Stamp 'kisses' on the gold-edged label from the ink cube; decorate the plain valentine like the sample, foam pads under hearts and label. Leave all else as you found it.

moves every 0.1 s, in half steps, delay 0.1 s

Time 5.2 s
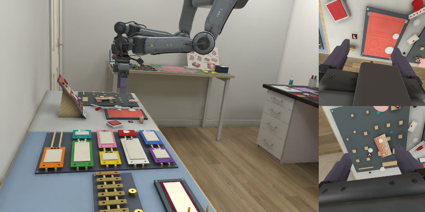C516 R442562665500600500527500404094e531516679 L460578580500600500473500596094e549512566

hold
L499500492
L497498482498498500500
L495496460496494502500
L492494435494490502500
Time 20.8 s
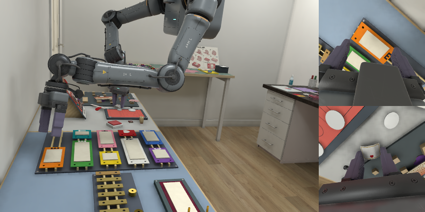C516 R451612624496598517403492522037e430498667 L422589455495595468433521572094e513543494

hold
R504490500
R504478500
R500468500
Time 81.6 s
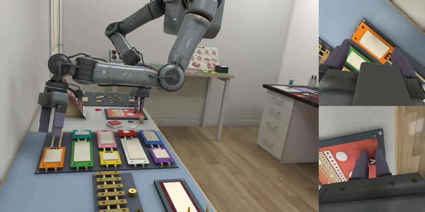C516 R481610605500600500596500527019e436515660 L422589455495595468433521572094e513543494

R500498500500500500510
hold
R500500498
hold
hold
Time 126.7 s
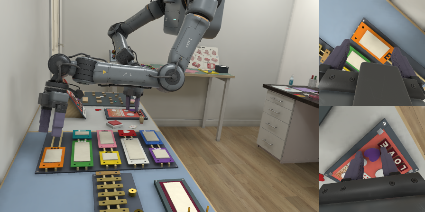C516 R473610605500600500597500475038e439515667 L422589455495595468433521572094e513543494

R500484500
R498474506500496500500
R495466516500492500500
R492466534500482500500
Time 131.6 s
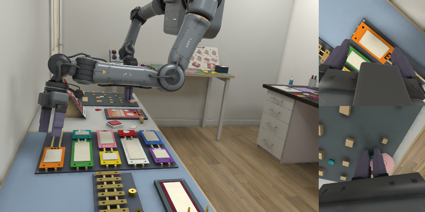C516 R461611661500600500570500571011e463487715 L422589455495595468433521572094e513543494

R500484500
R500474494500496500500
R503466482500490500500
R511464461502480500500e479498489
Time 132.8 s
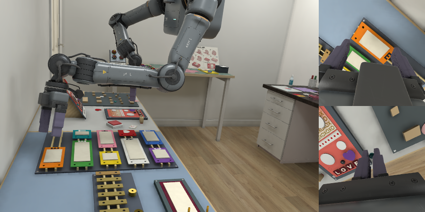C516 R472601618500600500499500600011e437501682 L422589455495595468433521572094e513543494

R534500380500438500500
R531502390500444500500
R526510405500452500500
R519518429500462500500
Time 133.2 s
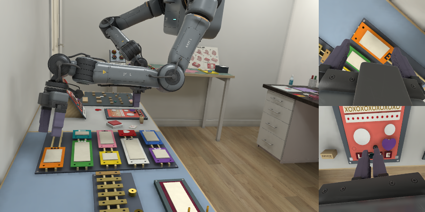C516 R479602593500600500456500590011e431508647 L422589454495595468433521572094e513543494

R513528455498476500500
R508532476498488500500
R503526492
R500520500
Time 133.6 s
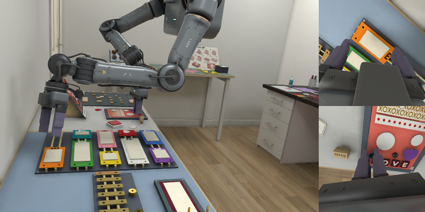C516 R481608584500600500442500581011e434512635 L423589455495595468433521572094e513543494

R498514502500500500500
R500508500
R500502500
hold
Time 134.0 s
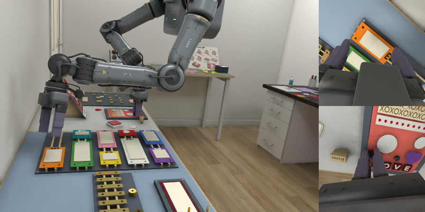C516 R481610584500600500442500581011e434513635 L422589455495595468433521572094e513543494

hold
hold
R500500500500500500510
R500500500500500500505
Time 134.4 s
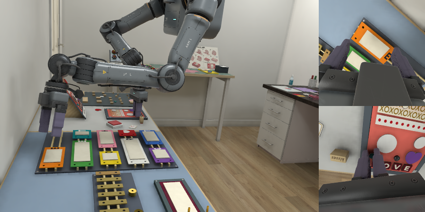C516 R481610584500600500442500581011e434513635 L422589455495595468433521572094e513543494

hold
hold
hold
hold
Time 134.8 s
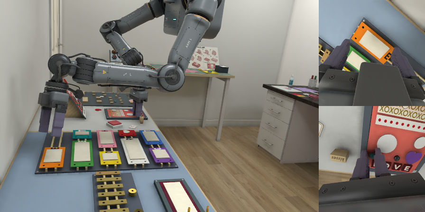C516 R481610584500600500442500581016e434513635 L422589455495595468433521572094e513543494

R500496500
R500486500
R498476504500498500500
R497468514500494500500
R496466532500488500500
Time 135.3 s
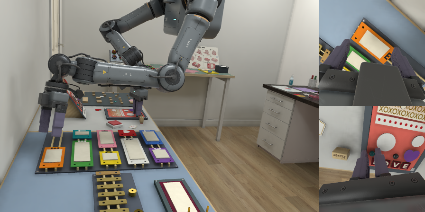C516 R481607584500600500441500581016e434512635 L423589455495595468433521572094e513543494

R493472554500478500500
R489482577500466500500
R486492597500458500500e486464589
R483500609502454500500e491460606
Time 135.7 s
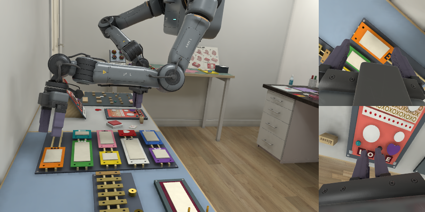C516 R479601596500600500428500570016e430506645 L422589455495595468433521572094e513543494

R483500613500452500500e515470637
R483500613500452498500e534470657
R485500615500452498500
R483500611500452500500
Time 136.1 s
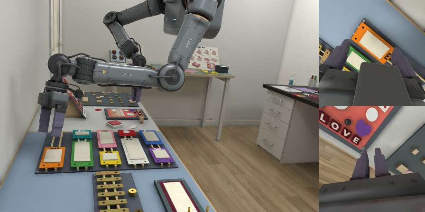C516 R476601621500600500408500540016e432499674 L422589455495595468433521572094e513543494

R483500609500452502500
R483502601500454500500e590452624
R486508591500460500500e600468603
R489514575500468500500e589478580
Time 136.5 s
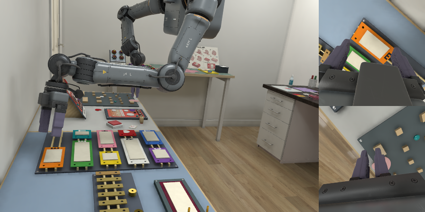C516 R472601644500600500400500506016e448487704 L422589455495595468433521572094e513543495

R493512552500476500500e559486546
R494508530500486500500e533494520
hold
R500502502500498500500
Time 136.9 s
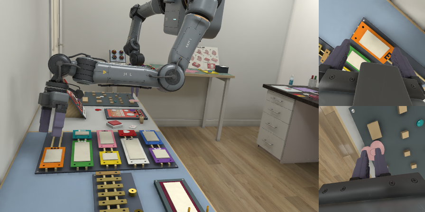C516 R470603657500600500401500488016e463484716 L422589455495595468433521572094e513543494

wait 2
R500500500500500500540
R500500500500500500540
R500500500500500500540
R500500500500500500540
R500500500500500500540
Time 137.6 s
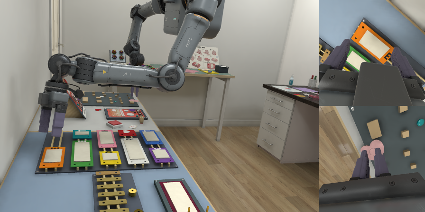C516 R470604657500600500401500487016e463484716 L422589455495595468433521572094e513543494

R500500500500500500540
R500500500500500500532
hold
hold
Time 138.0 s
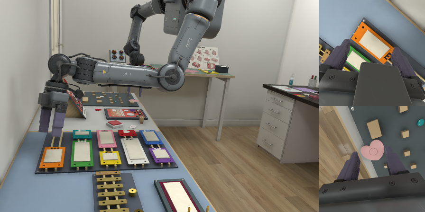C516 R470604657500600500401500487056e463484716 L422589455495595468433521572094e513543494

hold
hold
hold
R500504500
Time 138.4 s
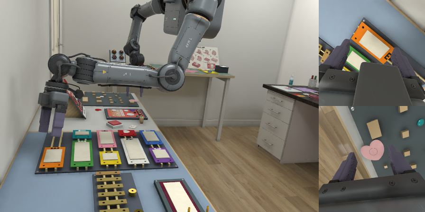C516 R470604657500600500401500487070e463484716 L422589455495595468433521572094e513543494

R500516500
R500528500e498520494
R500532500e504526496
R502530502e502522496
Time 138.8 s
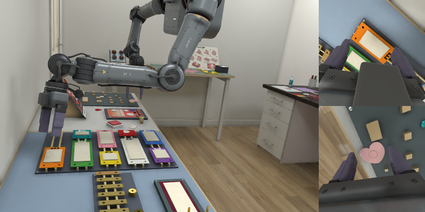C516 R470608657500600500401500487070e462486715 L422589455495595468433521572094e513543494

R500520500e500514496
R500510500
R498506500
R500502500
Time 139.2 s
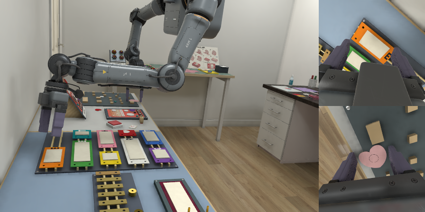C516 R470612657500600500401500487070e462489714 L422589455495595468433521572094e513543494

hold
hold
R500502500500500500485
hold
hold
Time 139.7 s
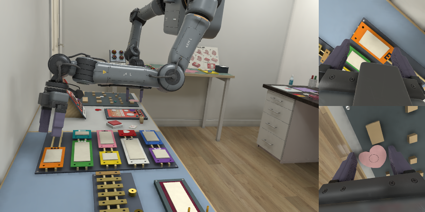C516 R470612657499600500401499487070e463490714 L422589455495595468433521572094e513543494

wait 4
R500502500500500500496
hold
hold
R500490500
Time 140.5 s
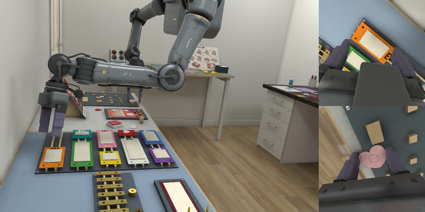C516 R470612657499600500401499487058e463490714 L422589455495595468433521572094e513543494

R500480500500502500500
R499468492500508500500
R499462480500514498500
R500462462500528500500
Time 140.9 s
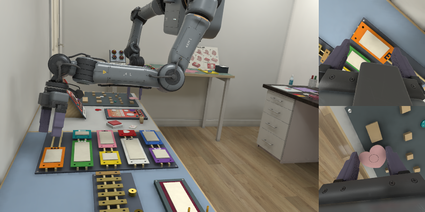C516 R470608656499600500401499489058e464488716 L423589455495595468433521572094e513543494

R500468444500542500500
R501482424500554500500
R500494412502562500500
R500500408500568498500e426554407
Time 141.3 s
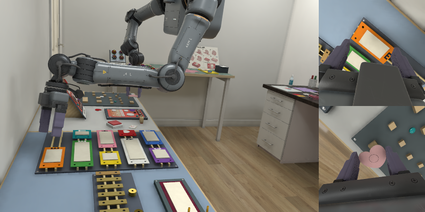C516 R470601642500600500403500525058e456492709 L422589455495595468433521572094e513543494

R500500410500570500500
R500500410500568500500
R502502408500568500500
R502502410500568500500
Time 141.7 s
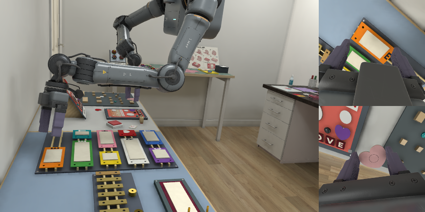C516 R470601622500600500428500570058e442503689 L422589455495595468433521572094e513543494

R500500410500568500500e467526394
R500500410500570500500e458502381
R498500410500568500500e460486379
R501506422500558498500e475488398
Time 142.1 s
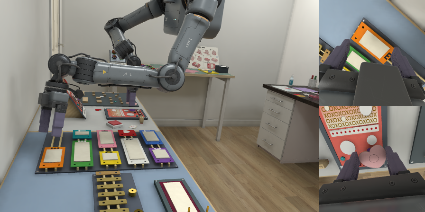C516 R470601601499600500473500596058e434509664 L422589455495595468433521572094e513543494

R500514438500548500500
R501524458500534500500
R502530476500520500500
R499530488500510500500
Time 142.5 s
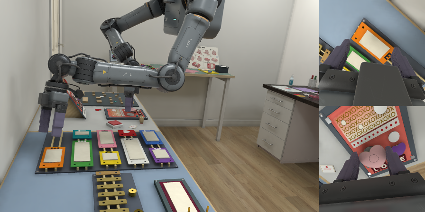C516 R470605589500600500504500600058e432510648 L423589455495595468433521572094e513543494

R498524496
R500516500
R500510502
R500506500
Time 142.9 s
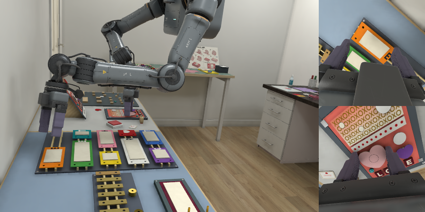C516 R470610588500600500507500600058e434513647 L422589455495595468433521572094e513543494

R500502500
hold
hold
R500500500500500500510
R500500500500500500506
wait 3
